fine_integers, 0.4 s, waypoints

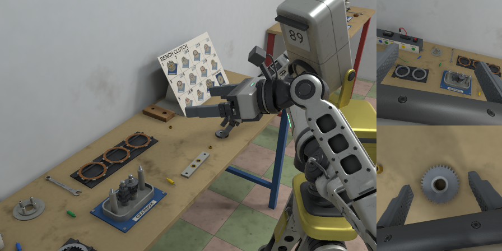R 286 -466 32, 50 0 -87, -1 -100 0, 80. L 344 260 571, 90 -31 -29, -36 -93 -11, 110. Base. Camera 319 958 956, 7 -84 -54, -100 -8 -1
28650,-46628,3216,-30339,94,-8114,8000,34444,25978,57051,23631,-5356,17846,11000,0,0,0

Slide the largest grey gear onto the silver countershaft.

29049,-46596,1816,-30352,7,-8119,8000,34429,26089,57148,23630,-5352,17851,11000,37,16,0
